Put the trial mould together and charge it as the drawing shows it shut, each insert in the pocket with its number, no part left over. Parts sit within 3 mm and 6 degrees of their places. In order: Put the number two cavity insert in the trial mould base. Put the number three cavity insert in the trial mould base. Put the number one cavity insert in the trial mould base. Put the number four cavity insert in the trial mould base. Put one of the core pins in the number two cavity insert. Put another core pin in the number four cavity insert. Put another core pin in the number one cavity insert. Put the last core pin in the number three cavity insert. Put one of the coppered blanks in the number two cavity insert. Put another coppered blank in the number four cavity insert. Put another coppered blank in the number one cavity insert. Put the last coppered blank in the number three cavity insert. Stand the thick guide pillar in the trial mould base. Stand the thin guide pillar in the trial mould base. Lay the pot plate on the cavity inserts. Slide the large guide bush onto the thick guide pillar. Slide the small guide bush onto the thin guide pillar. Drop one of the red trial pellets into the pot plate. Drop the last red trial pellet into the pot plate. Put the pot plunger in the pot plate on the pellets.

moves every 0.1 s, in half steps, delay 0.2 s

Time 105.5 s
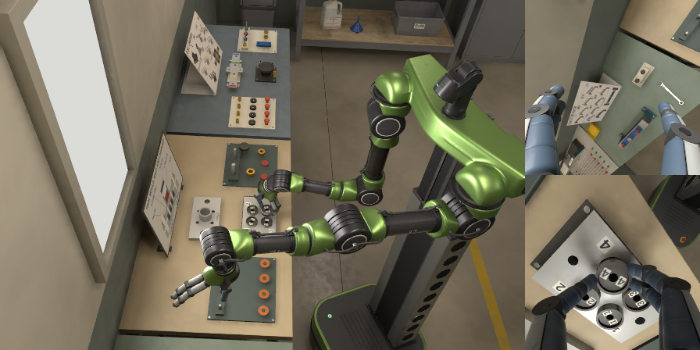C547 R521916587503600501579498439041t500471644i512528646m488529646e620865573 L471803416453587486581549532126t500575645i512426647m488426647e566758443

R503494499500502500500
hold
hold
hold
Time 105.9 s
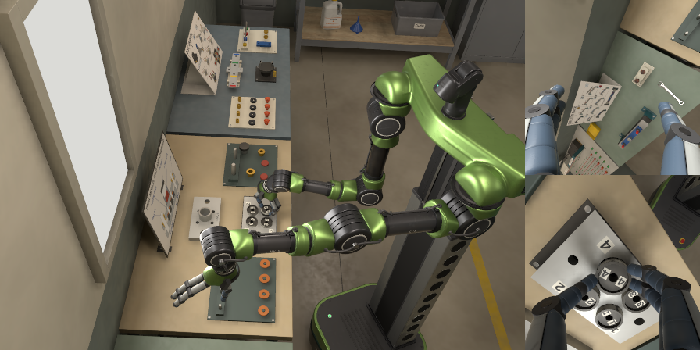C547 R521916587504600501579497439040t500471644i512528646m488528646e620865573 L471803417453587486581549532126t500575645i512426647m488426647e566758443

hold
R502494501502508501500
R502492501500518500500
R502490501500530500500
